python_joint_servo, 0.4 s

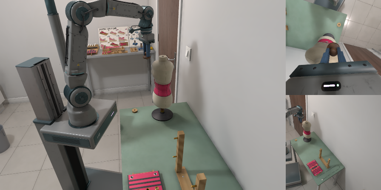R joints -49 8 -2 94 1 78 7, 356 327 1233, -1 1 -100, -65 76 1, 24. Torso joints 569. Base. Camera 594 -722 1569, -22 84 -50, 97 23 -5
arm.servo_j([-0.854, 0.138, -0.027, 1.636, 0.015, 1.366, 0.119])
arm.gripper.move(0.024)
torso.move(0.569)
base.move(0.000, 0.000, 0.000)

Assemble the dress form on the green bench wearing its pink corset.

arm.servo_j([-0.764, 0.282, -0.061, 1.263, 0.026, 1.594, 0.001])
arm.gripper.move(0.000)
